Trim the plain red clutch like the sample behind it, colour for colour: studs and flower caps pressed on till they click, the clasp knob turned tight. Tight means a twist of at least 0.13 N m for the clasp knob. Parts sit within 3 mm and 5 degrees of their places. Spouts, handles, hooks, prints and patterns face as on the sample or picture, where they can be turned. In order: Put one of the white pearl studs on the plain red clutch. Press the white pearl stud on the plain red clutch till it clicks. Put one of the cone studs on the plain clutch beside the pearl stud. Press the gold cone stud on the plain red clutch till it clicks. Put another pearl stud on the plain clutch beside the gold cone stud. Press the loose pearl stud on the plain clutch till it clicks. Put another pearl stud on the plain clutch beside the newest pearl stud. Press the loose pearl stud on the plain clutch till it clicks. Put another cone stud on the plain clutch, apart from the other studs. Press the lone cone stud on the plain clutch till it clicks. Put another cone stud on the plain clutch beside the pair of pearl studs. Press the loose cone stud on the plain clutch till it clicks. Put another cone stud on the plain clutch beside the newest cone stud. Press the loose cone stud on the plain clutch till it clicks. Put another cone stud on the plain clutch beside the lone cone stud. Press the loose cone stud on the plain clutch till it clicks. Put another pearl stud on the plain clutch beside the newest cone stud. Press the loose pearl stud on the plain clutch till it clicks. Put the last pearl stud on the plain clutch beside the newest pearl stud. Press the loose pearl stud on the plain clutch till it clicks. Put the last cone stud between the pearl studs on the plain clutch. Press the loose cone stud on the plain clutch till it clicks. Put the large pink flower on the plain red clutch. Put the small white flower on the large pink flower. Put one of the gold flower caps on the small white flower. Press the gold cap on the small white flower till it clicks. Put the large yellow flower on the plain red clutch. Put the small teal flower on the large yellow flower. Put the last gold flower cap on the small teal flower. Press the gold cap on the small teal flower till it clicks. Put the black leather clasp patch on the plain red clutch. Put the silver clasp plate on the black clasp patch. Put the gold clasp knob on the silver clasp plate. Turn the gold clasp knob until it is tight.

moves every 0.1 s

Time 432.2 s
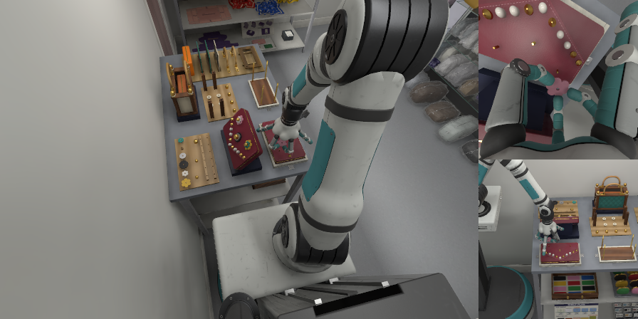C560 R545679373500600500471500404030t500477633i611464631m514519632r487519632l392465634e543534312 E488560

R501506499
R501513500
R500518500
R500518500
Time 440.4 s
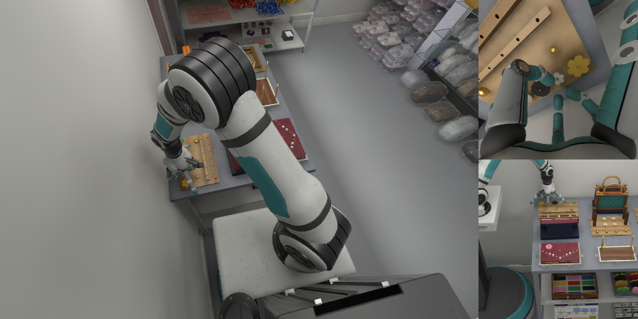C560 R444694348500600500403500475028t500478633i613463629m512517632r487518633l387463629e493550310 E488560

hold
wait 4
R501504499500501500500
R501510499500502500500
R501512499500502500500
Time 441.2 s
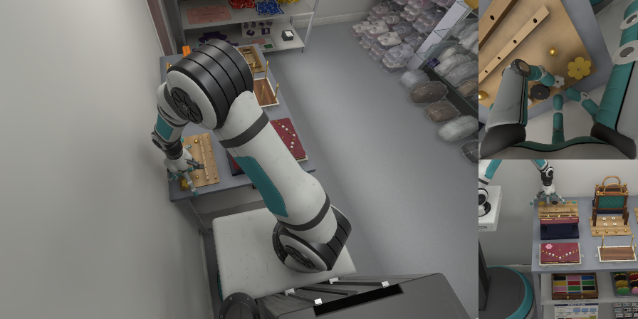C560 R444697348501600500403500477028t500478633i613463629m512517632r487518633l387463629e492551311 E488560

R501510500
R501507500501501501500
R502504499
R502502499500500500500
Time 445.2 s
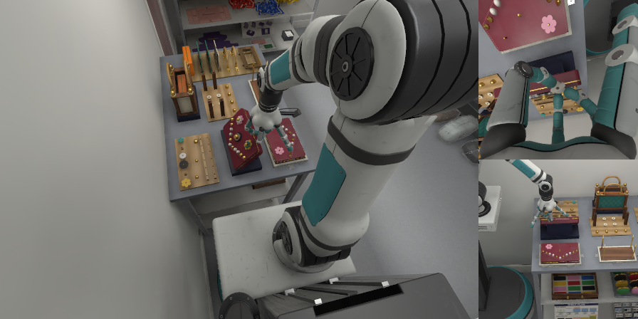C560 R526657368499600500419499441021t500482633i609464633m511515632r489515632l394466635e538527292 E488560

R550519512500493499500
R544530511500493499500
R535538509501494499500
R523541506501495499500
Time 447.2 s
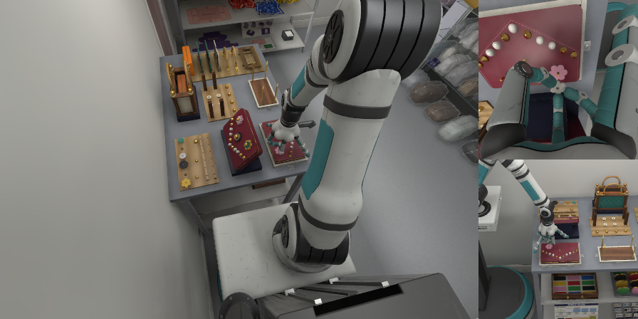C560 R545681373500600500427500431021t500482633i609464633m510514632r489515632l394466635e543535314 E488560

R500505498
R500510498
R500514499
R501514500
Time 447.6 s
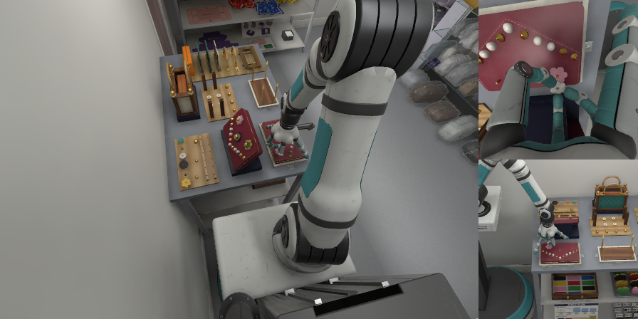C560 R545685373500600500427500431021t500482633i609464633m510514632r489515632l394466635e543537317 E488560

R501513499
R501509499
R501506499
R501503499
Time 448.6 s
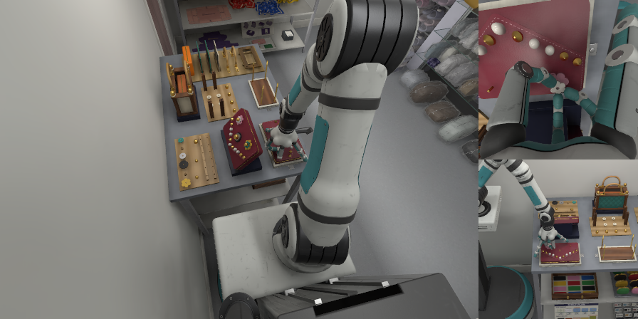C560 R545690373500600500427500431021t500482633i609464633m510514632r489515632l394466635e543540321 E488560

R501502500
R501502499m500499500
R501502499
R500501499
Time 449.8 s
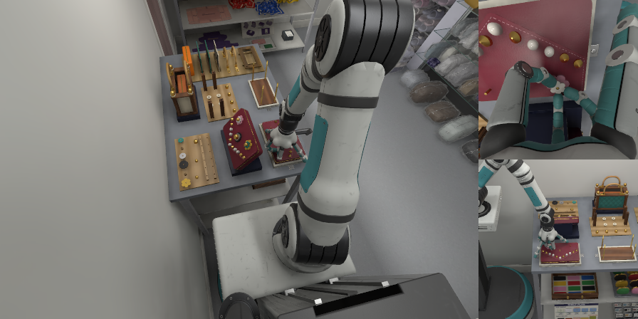C560 R545692373500600500427500431020t500482633i609464633m511514632r489515632l394466635e543541323 E488560

R501501499
R501501499
Rl496499497
Rl499500499
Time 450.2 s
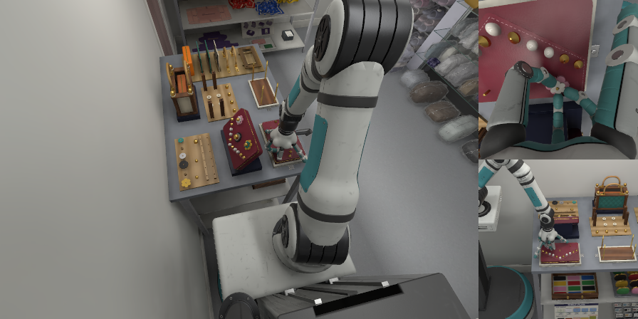C560 R545693373500600500427500431020t500482633i609464633m511514632r489515632l393466635e544541323 E488560

Rt500499500l500500501
Rm501501500r499501500
Rt500498500l499500499
Rm501502500r499502500
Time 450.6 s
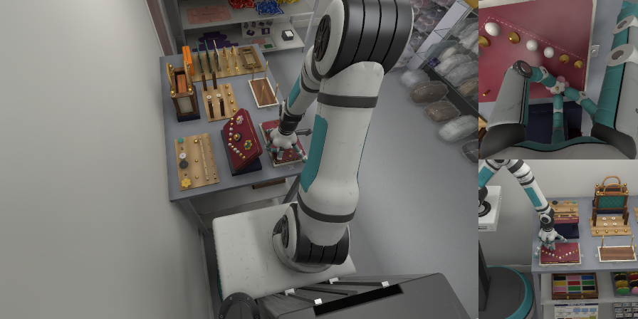C560 R545693373500600500427500431023t500480633i609464633m511515632r488516632l394466635e544541323 E488560

Rt500498500i502500498m502503500r499502500l497499497
Ri503499497r499502500l495498496
Rl495498495
Ri503499498l496498496
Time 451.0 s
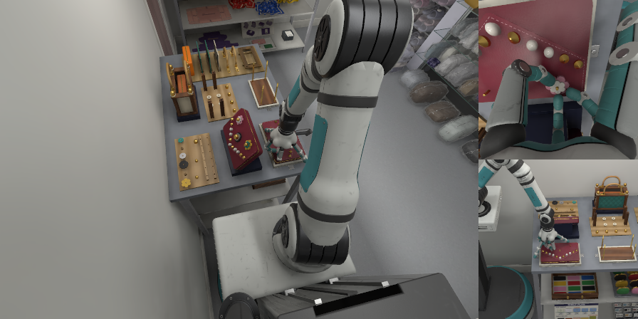C560 R545693373500600500427500431027t500479633i611464630m513517632r487517632l389464631e544541323 E488560

hold
Rl496499496
Rl496499496
Ri502500498
R500497499
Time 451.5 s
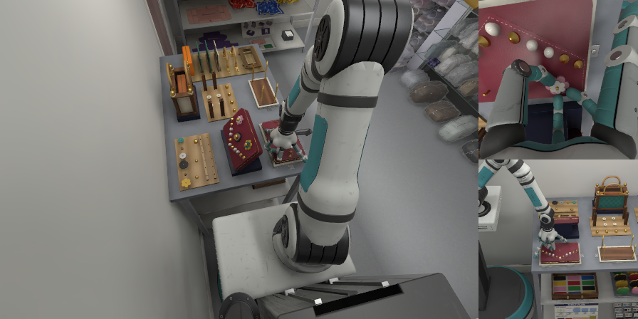C560 R545693373500600500427500431027t500479633i611464631m513517632r487518632l391465633e544541323 E488560

R500494499
R501490499i503499497
R501485499t500502500i502499498m499499500r501499500
R500477499t500501500m499500500r500500501
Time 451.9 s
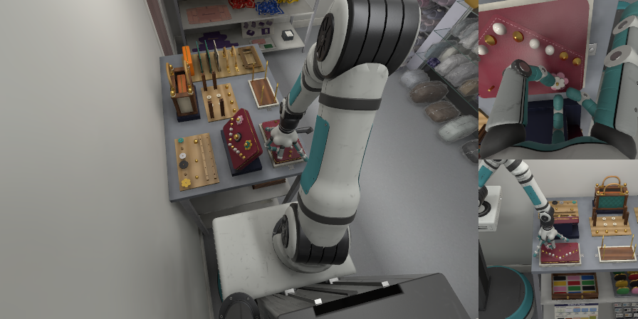C560 R545689373500600500427500431027t500479633i611464631m513517632r487518632l391465633e543539320 E488560

R499469500t500506496i500499500m497496497r503496497l497499497
R498459500t500501500i501499499m499499500r501499500l496499496
R496451500500499500500t500501499m499499499r501498499
R492447500500495500500t500507496i499501501m496494496r505493496l498499498
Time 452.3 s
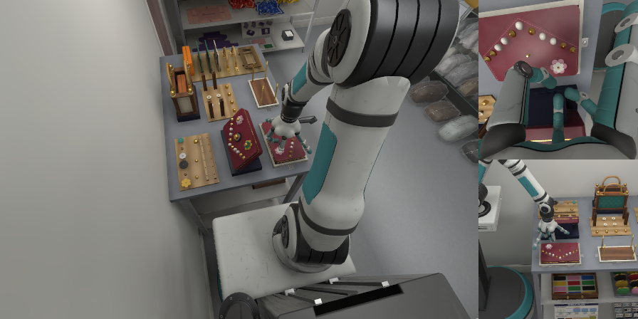C560 R544672373500600501428501431022t500482631i612463630m511515631r489516632l391465633e542532307 E488560

R487448500499490500500t500500501i501500499m500500501r500500501l496498496
R480451500499487500500t500501500i500500499m499499500r501499500l496499497
R474454500500486500500t500496504i502500498m501502503r498502503l497499498
R466461498500485500500t500498502i501500499m501501502l497499497
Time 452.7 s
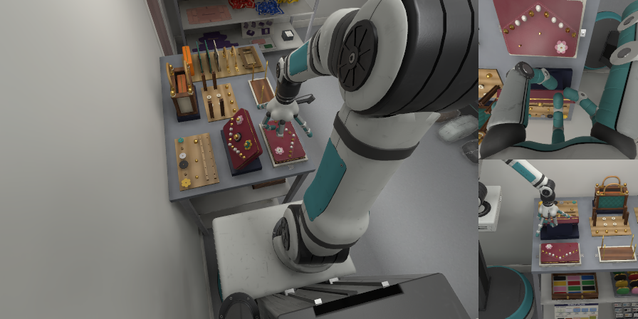C560 R536651373501600501441501420017t500484631i612464630m510514631r490514631l389464631e540527292 E488560

R460469496499485501500r499501501
R454478494499485501500l498499498
R451487493500485501500l497499497
R449495492500485500500
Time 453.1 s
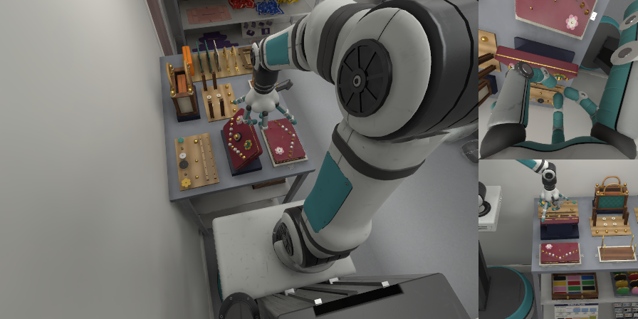C560 R517641371500600500460500408020t500482633i613464629m511514633r489514632l388464630e538526287 E488560

R449502491500485500500l499500499
R449509490500485501500l499500499
R451514491500486501500
R452519492500486501500l498499498
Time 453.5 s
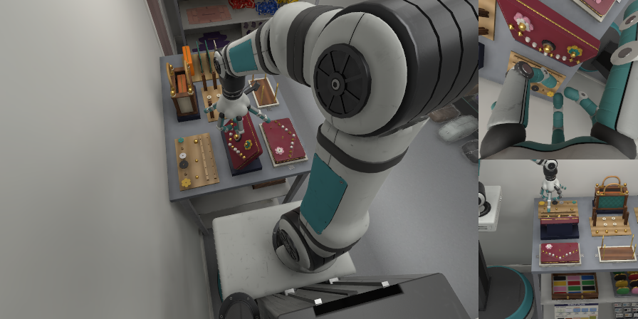C560 R494644367501600501481501402020t500482633i613464629m511514633r489514632l389464631e533527290 E488560

R454523492499485501500
R456526493500485501500
R458529494500485501500l499500499
R461533495500486501500
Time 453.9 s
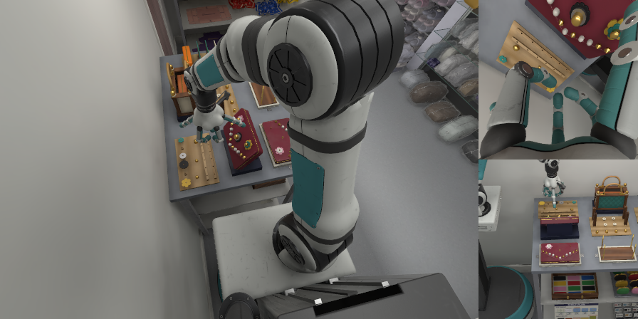C560 R475655364501600500503500400020t500482633i613464629m511514633r489514632l387463629e522531299 E488560

R464537497500487501500
R468541499500492501500
R472544500l498499498
R478546501
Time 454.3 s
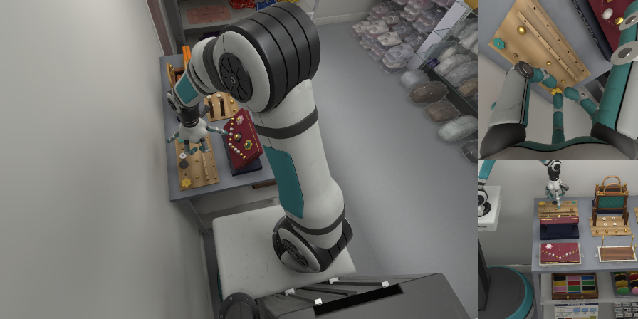C560 R460673364501600500516499401020t500482633i613464629m511514633r489514632l389464631e509540309 E488560

R483547502
R490542502l499500499
R495535501
R499523500
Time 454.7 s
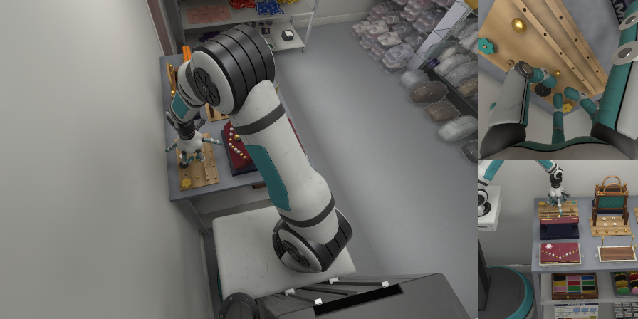C560 R455691364501600499516499401020t500482633i613464629m511514633r489514632l388464630e500550317 E488560

R500513500
R501506499
hold
R502500499
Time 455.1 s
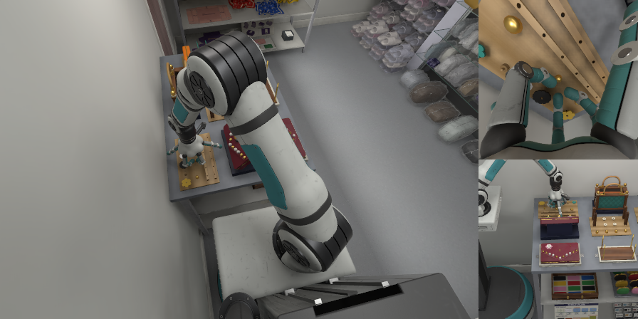C560 R454695364500600500515500401020t500482633i613464629m511514633r489514632l389464631e498552319 E488560

Rl498499498
hold
hold
hold
hold
R501499500
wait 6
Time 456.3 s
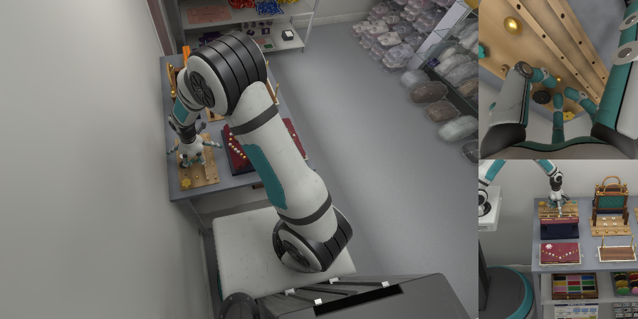C560 R455696365500600500515500401020t500482633i613464629m511514633r489514632l387463629e498552319 E488560

R502504500
R502508500
R502511500
R501510499
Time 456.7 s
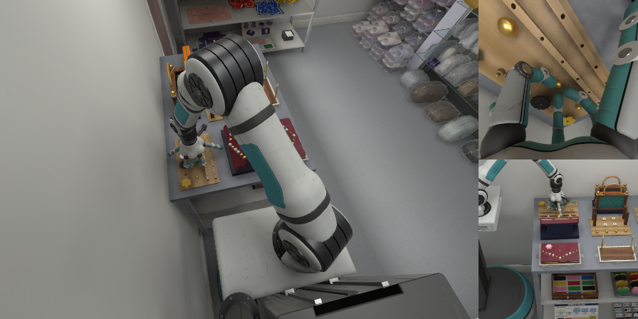C560 R455699365500600500515500401020t500482633i613464629m511514633r489514632l387463629e497554320 E488560

R501507499
R501504499
hold
hold
Rt500502500m499499500r501499500
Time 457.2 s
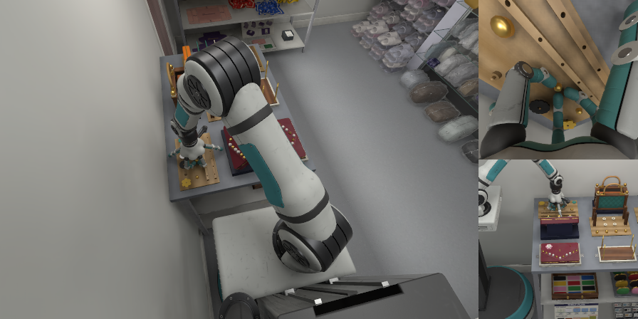C560 R455701365500600500515500401020t500482633i613464629m511514633r489514632l387463629e496556321 E488560

Rt500505500m497496500r503496500
Rt500505500
Rt500505500m497496500r503496500
Rt500505500m497496500r503496500
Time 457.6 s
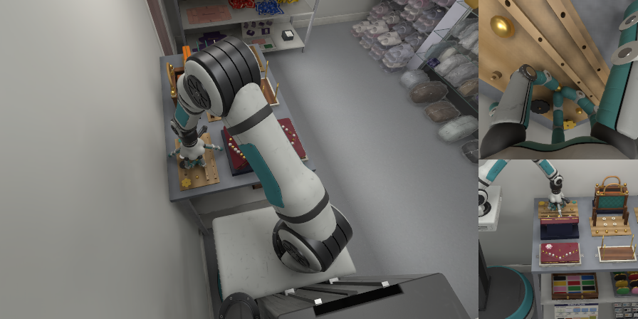C560 R455701365500600500515500401010t500488633i613464629m508510633r492511633l387463629e496556321 E488560

Rt500505500m497496500r503496500
Rt500501499m499499499r501499499l501500500
Rt500503496i496501504m498497496r502497496l503501502
Ri494502505l506502505
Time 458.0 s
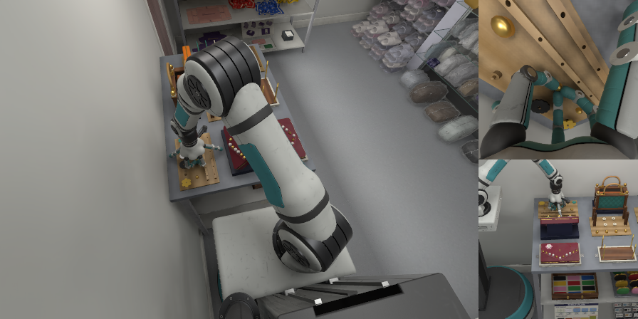C560 R455701365500600500515500401008t500488633i611464631m507510633r492510633l391465633e496556321 E488560

Rt500505497i494502505m497496497r503496497l505502504
Ri494502505m497497498l503501503
Ri494502505l501500501
Ri494502505
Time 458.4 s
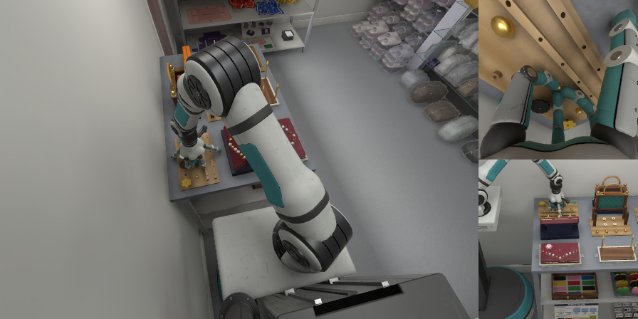C560 R455701365500600500515500401008t500489633i604466637m507510633r492510633l397466638e496556321 E488560

Ri494502504m497496497l501500500
R501498499
R501495499
R501493500t500505496i496501502l504502503
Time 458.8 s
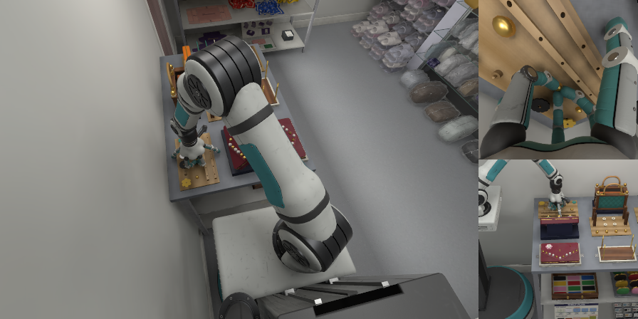C560 R455700365500600500515500401008t500489634i599468640m507510633r492510633l399467638e496555321 E488560

R501491500i496501502l506502504
R502483499500503501500i496501502
R502473499500508500500
R505460499500512500500
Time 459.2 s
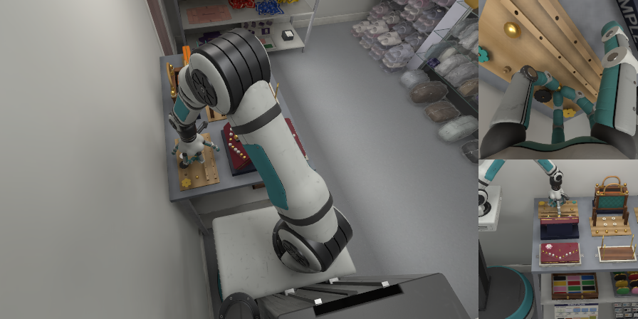C560 R455692365500600500508500400008t500489634i595469642m507510633r492510633l404469642e499551318 E488560

R509452499500515500500
R516448498500518500500
R522448498500518500500
R528451499500518500500
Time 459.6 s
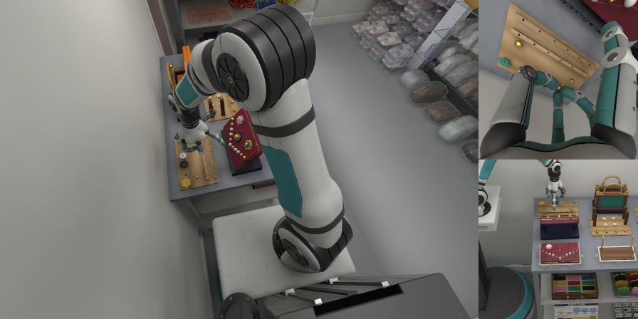C560 R462670365500600500482500402008t500489634i594469642m507510633r492510633l404469642e510539309 E488560

R534455500500518500500
R540462502499518499500
R545467503499518499500
R550474504500518500500
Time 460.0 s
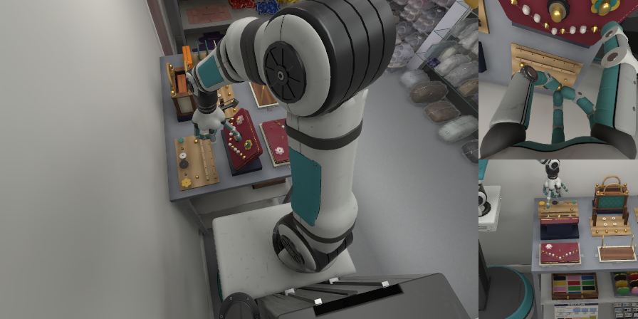C560 R479654366500600500457500410008t500489634i594469642m507510633r492510633l404469642e523531299 E488560

R553480504500518500500
R554488505500518499500
R555494507500518499500
R556500508500517499500
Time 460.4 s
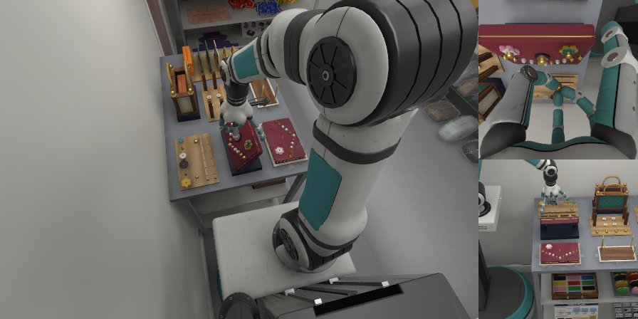C560 R502650369499600500434500425008t500489634i594469642m507510633r492510633l404469642e533527293 E488560

R556505507500518499500
R555511507500518499500
R553516507500518500500
R551522506500518500500
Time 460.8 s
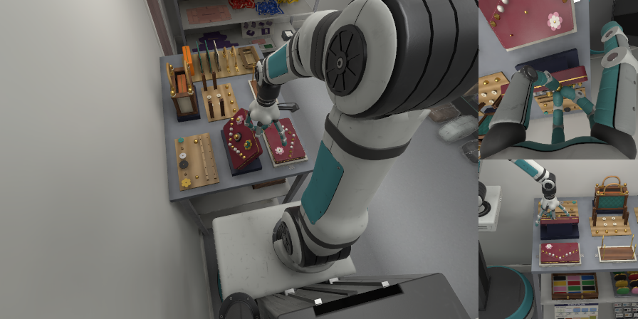C560 R525656372499600500416499445008t500489634i594469642m507510633r492510633l404469642e537527294 E488560

R549527505500518499500
R544533504500517499500
R538538502500517499500
R528539500501514499500
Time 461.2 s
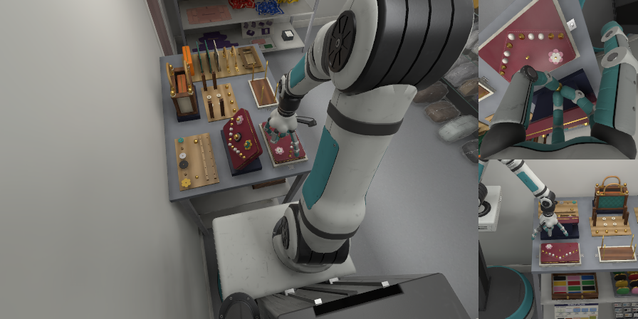C560 R542670373499600499405499468008t500489634i594469642m507510633r492510633l404469642e541531304 E488560

R518535499501510499500
R509525499
R504515499
R501506499
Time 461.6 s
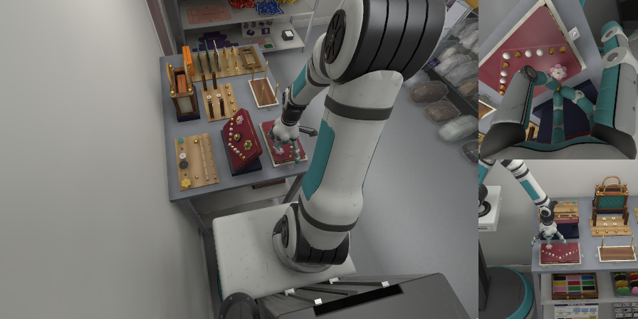C560 R546680373500600500403500474008t500489634i594469642m507510633r492510633l404469642e543535313 E488560

R500502499
hold
hold
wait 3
R500500498i499500501m497497498l501501500
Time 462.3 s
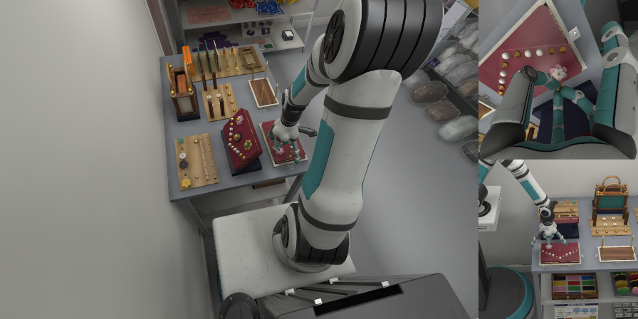C560 R546681373500600500403500474008t500489634i594469642m507510633r492510633l404469642e543535314 E488560

hold
Rl502501501
hold
hold
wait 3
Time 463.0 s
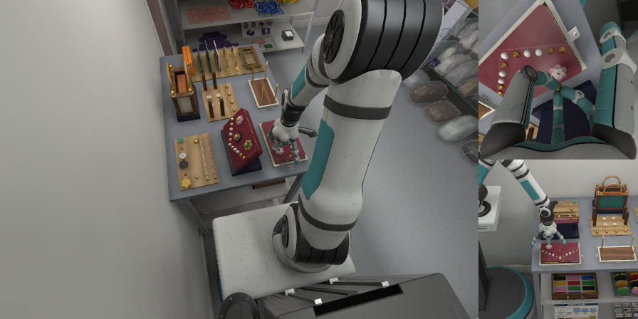C560 R545681373500600500403500474008t500489634i594469643m507510634r492510633l407470643e543535314 E488560

R501504499
R501509499
R501513499
R500513499
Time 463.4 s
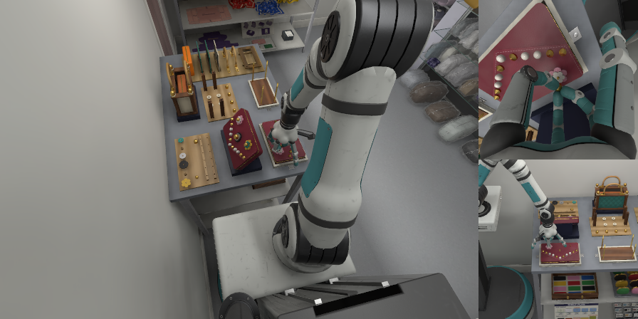C560 R545685373500600500403500474008t500489634i594469643m507510634r492510633l407470643e543537317 E488560

R500512499
R501509500
R501505499
R501503499
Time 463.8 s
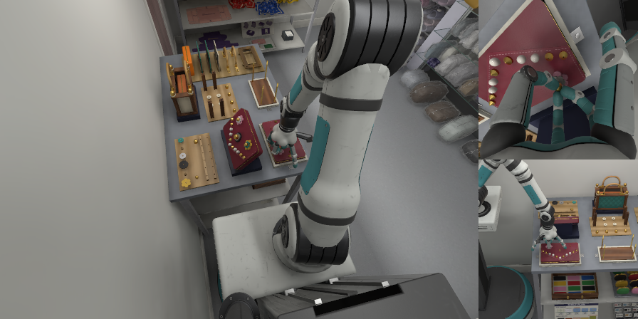C560 R545689373500600500403500474008t500489634i594469643m507510634r492510633l407470643e543539320 E488560

hold
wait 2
R500500500
R500502500
R500502499
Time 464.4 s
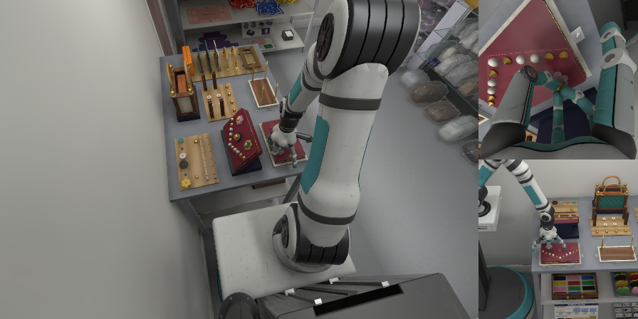C560 R545690373500600500403500474008t500489634i593469643m507510634r492510633l407470643e543539321 E488560

R501502499
hold
hold
hold
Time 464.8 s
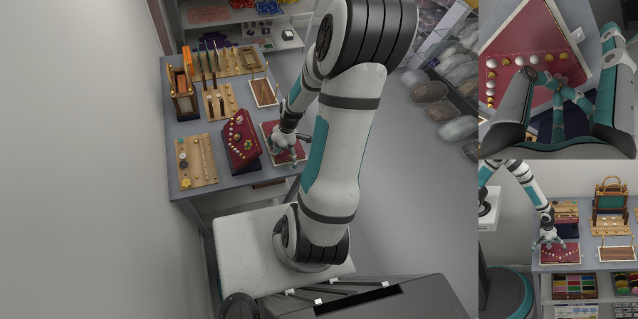C560 R545690373500600500403500474008t500489633i593469643m507510634r492510633l407470643e543540321 E488560

R500500499
Rt500504497m498497498r502497498
Rt500501499m499499499r501499499
R501500499t500499500m500501500r500501500
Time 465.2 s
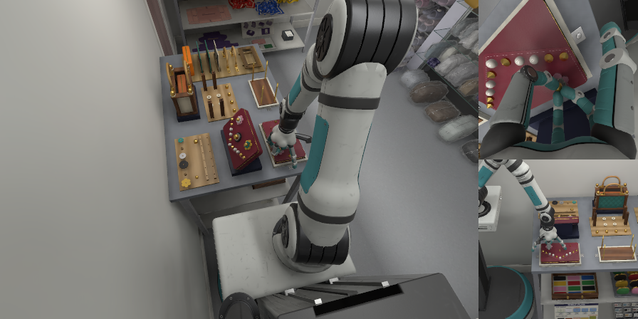C560 R545690373500600500403500474008t500488634i593469643m507510634r492510633l407470643e543540322 E488560

Rr499501500
Rt500499500m501501500r499501500
Rt500498500m501501500r499501500
Rt500496500m502503500r498503500
Rt500494500i506498496m503505500r497505500l494498496
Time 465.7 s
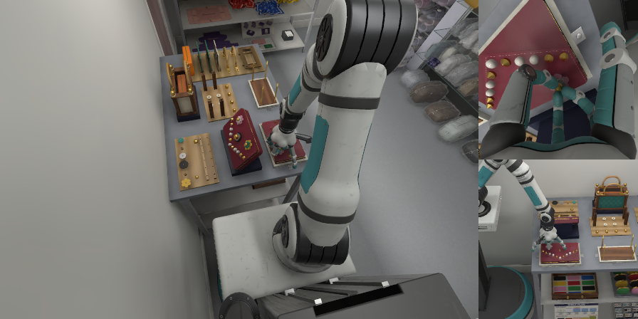C560 R546691373500600500403500474013t500486633i594469643m508512634r491512633l407470643e544540322 E488560

Rt500496499i512496492m503504499r498503499l488496492
R500499499i513496491m502502499l486495490
Ri512496491l487496491
Ri509497493l492497494
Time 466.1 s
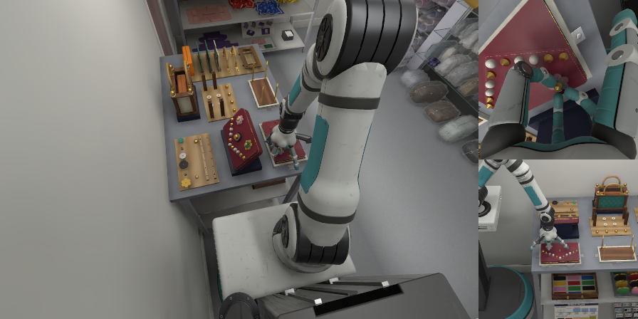C560 R545691373500600500403500474021t500482633i606465635m511515633r489515632l393465634e543540322 E488560

Rl495498496
Ri503499497l498499498
hold
hold
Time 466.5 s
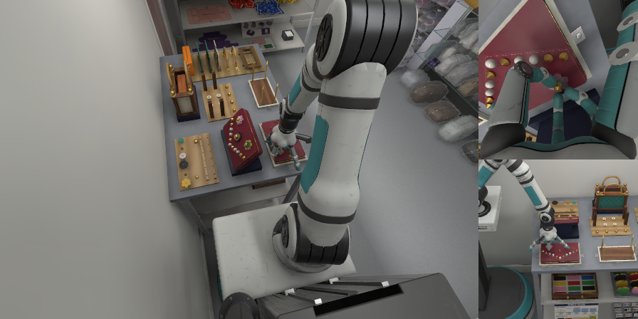C560 R545691373500600500403500474021t500482632i612463630m511515633r489515632l389464631e543540322 E488560

R501497499i501500499l498500498
R501495499
R501494499
R500494499l497499497
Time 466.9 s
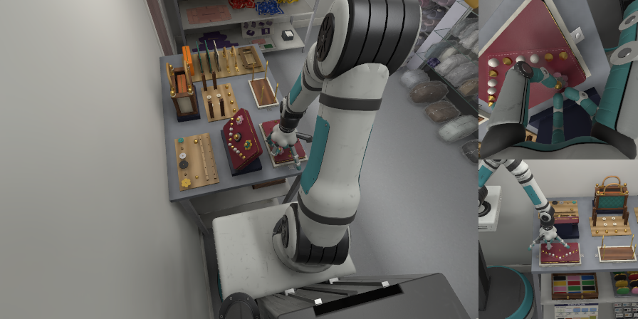C560 R545689373500600500403500474021t500482632i613463629m511515633r489515632l389464631e543539321 E488560

hold
hold
Rt500502500m499499500r501499500l499499498
R501499499t500505500m497496500r503496500
hold
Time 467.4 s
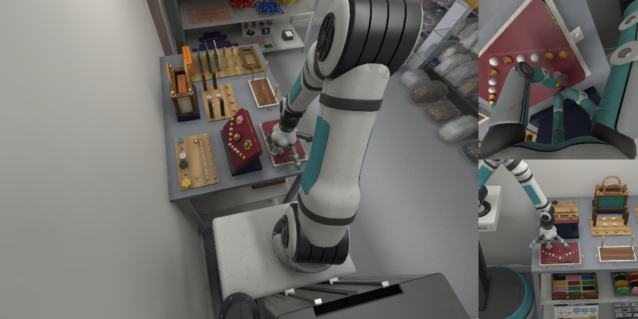C560 R545688373500600500403500474018t500484633i613463629m510514633r490514633l390464632e543539320 E488560

Rt500505500m497496500r503496500
Rt500505500m497496500r503496500
Rt500505500m497496500r503496500
Rt500505500m497496500r503496500
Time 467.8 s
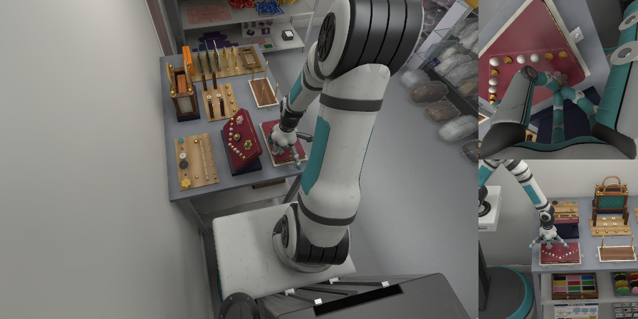C560 R545688373500600500403500474006t500490633i613463629m507509633r493509633l391465633e543539320 E488560

Rt500505500m496495500r504496500
Rt500504500m495495501r505495501
Rt500503498i500500501m496497497r503497497l496499496
Rt500506495i494502505m494495493r505495494l501500501
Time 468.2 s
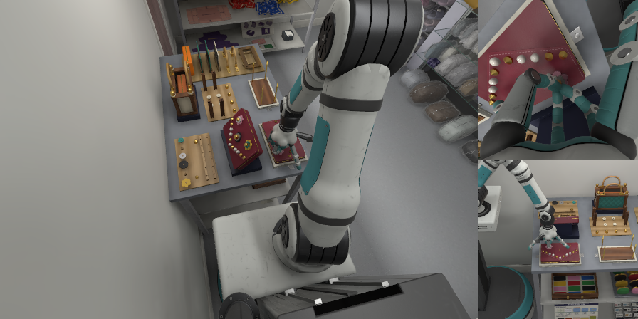C560 R545688373500600500403500474000t500494634i613463629m506506636r494505635l391465633e543539320 E488560

R501503500t500504497i494502505m496497495r504497496l503501503
R501506500i494502505l502501502
R501507499
R501510499t500506496i503499498m494495495r506495496
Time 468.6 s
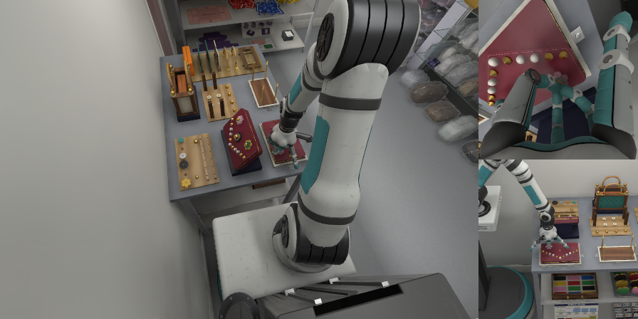C560 R545689374500600500403500474000t500495632i603467638m506505633r494505633l394465635e544539321 E488560

R501513499t500514488m489489488r510489489
R501515499t500520480i502499498m485483481r514484482l502500501
R502517499t500521480i499500501m484483481r515483482l504501503
R501519499t500520481i497501502m485483482l504501503
